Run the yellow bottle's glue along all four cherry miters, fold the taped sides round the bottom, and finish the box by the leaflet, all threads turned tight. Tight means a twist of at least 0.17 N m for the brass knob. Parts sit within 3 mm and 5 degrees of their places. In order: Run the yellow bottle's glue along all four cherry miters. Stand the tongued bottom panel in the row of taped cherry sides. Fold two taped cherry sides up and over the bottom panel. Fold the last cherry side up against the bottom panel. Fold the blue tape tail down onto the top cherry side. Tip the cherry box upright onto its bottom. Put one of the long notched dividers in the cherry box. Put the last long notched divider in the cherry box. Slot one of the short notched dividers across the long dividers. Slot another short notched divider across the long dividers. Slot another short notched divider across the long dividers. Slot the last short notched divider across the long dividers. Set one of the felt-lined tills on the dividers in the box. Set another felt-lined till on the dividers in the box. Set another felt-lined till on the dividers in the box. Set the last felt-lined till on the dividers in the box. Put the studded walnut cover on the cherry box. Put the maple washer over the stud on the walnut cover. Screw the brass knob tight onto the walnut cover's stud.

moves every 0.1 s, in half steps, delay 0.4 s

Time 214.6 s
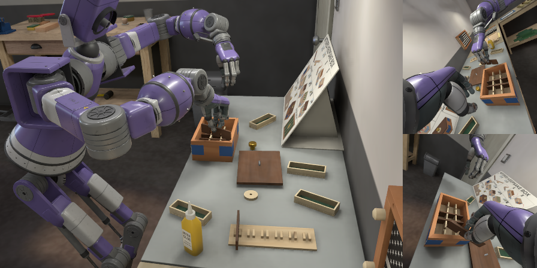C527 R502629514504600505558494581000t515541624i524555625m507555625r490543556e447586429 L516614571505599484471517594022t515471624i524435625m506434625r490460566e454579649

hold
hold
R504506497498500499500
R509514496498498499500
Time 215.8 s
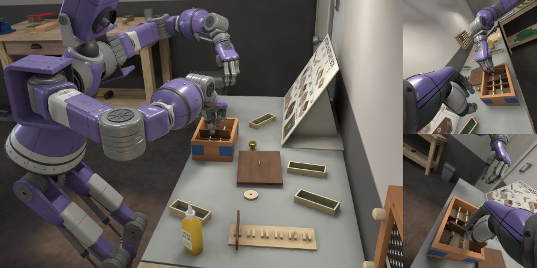C527 R502637523502600506539494592000t516540624i524556625m507555625r490543556e452591435 L516614571505599484471517594022t515471624i524435625m506434625r490460566e454579649

R500512500t500518493i498489496m499495498
Re502498501
hold
hold
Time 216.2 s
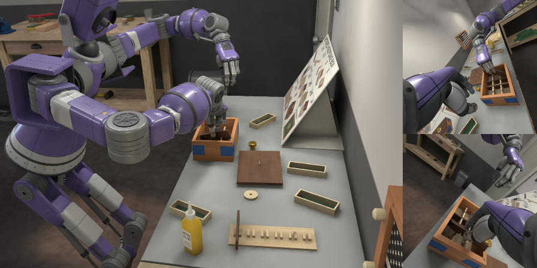C527 R502639523502600506520494598000t518540625i524557626m507553624r490543556e454595438 L516614571505599484471517594022t515471624i524435625m506434625r490460566e454579649

R500508500499514502500t498518493m499496498
R500506500499528502500
R501504498500532500500
R501498498500532500500
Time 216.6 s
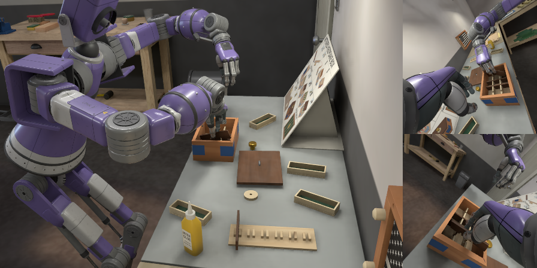C527 R502640523502600506519494598000t518540625i524557626m506553624r490543556e454595438 L516614571505599484471517594022t515471624i524435625m506434625r490460566e454579649

R501480498500522500500
R500460500e501470498
R499448502
R495452502i498491497m500492497
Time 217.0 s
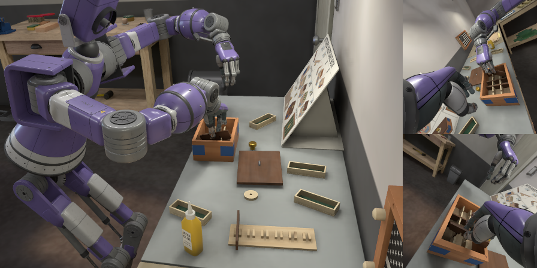C527 R502639523502600506536494593000t517540625i524556625m505555625r490543556e453593436 L516614571505599484471517594022t515471624i524435625m506434625r490460566e454579649

R483468507
R471488512
R477498510
hold
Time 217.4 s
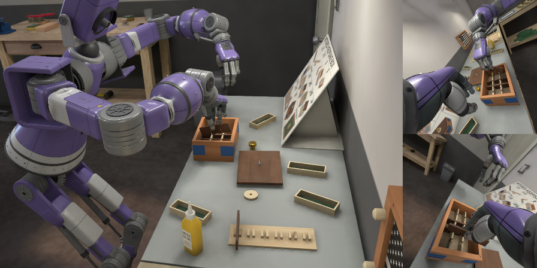C527 R502631523503600506542494590000t516541624i524555625m505555625r490543556e452588435 L516614571505599484471517594022t515471624i524435625m506434625r490460566e454579649

hold
hold
R499508502
R497514501
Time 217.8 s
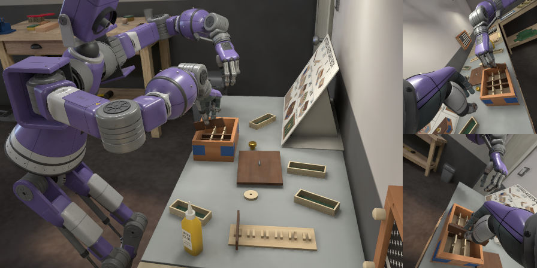C527 R497629525503600505542494590000t516541624i524555626m506555626r490543556e452586435 L516614571505599484471517594022t515471624i524435625m506434625r490460566e454579649

R501516498498500499500
R506516496496500495500
R506516496496500494500
R506516496497500492500
R504510497496500494500
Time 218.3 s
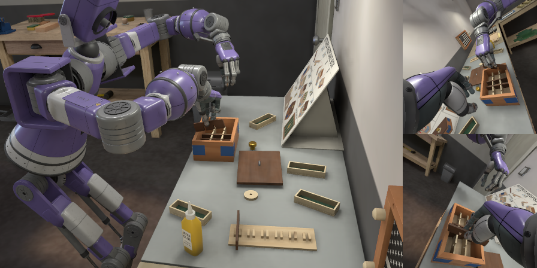C527 R497630525503600505542494590000t516541624i524555626m506555626r490543556e452587435 L516614571505599484471517594022t515471624i524435625m506434625r490460566e454579649

R505502498
R512496495500506504500
R520496492503510513500t501517494m500491495
R513498496503508511500
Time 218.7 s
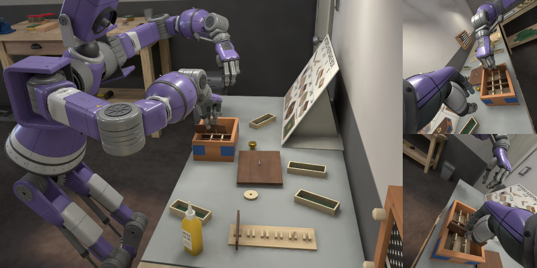C527 R499633524507600503542494590000t515541624i524555626m506556626r490543556e452588434 L516614571505599484471517594022t515471624i524435625m506434625r490460566e454579649

R505498498
hold
hold
R503502499504506506500
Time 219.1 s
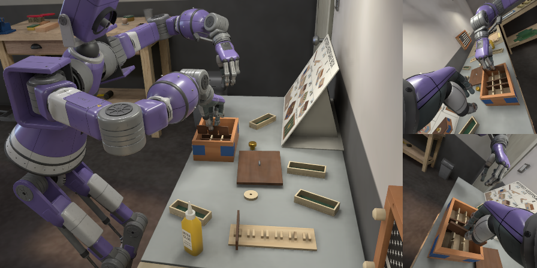C527 R501633523504600503546496589000t515541624i524555626m506556626r490543556e452588435 L516614571505599484471517594022t515471624i524435625m506434625r490460566e454579649

R503506499509508514500
R501514498507504513500
R501518498502496505500e503504504
R500518500500484500500
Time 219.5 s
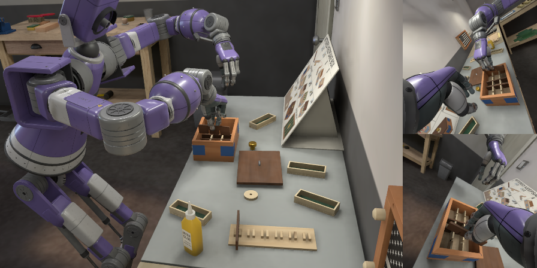C527 R501633523502600504547496588000t515541625i524555626m507556626r490543556e452588435 L516614571505599484471517594022t515471624i524435625m506434625r490460566e454579649

R502514501501472498500
R500514500500466500500t502517493i497491496
R500514500500466500500
R500516500500474500500
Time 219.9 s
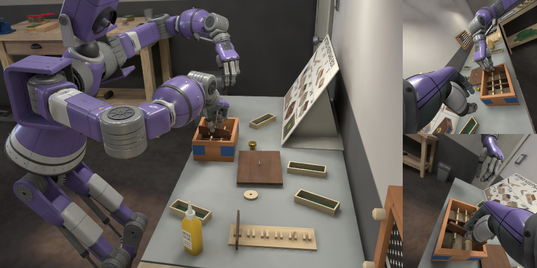C527 R501635523495600507549496587000t515541625i524555626m507556626r490543556e452590436 L516614571505599484471517594022t515471624i524435625m506434625r490460566e454579649

R500518500500484500500
R500512500500492500500
hold
hold
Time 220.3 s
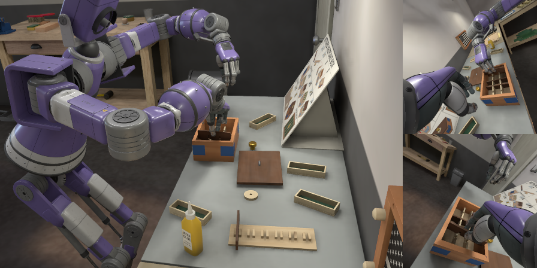C527 R502639523494600506526496596000t515541624i523555625m507556626r490543556e455594439 L516614571505599484471517594022t515471624i524435625m506434625r490460566e454579649

hold
R500502500499498497500
R500506500498498495500
R499510502495498497500
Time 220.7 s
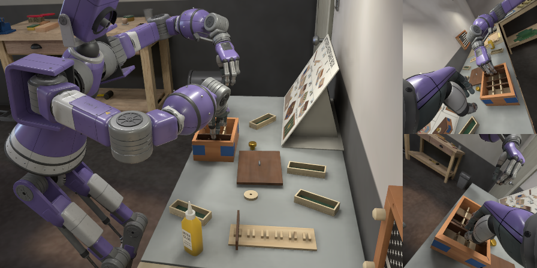C527 R501641523493600506521496598000t515541624i523555625m507556626r490543556e455596439 L516614571505599484471517594022t515471624i524435625m506434625r490460566e454579649

R499514502493500501500
R501518503490500502500
R501520503487500503500t502512495i499493497m499493496
R501514503t501504499i500498499m500497499
R499508502t500499500i500501500m500501500
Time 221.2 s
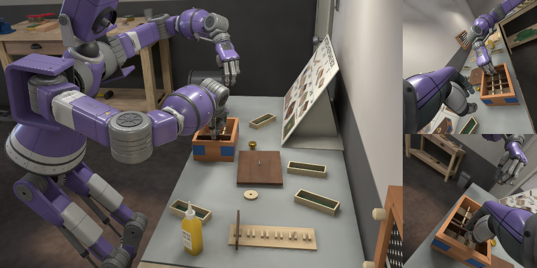C527 R501642523495600504520497598000t515541624i523555625m507556626r490543556e455596439 L516614571505599484471517594022t515471624i524435625m506434625r490460566e454579649

Rt500499500i500502500m500502500
R500502500t500499500i499502500m500502500
R501500503t500498500i500502500m500503500
Rt500494500i500505500m500505500r500499502
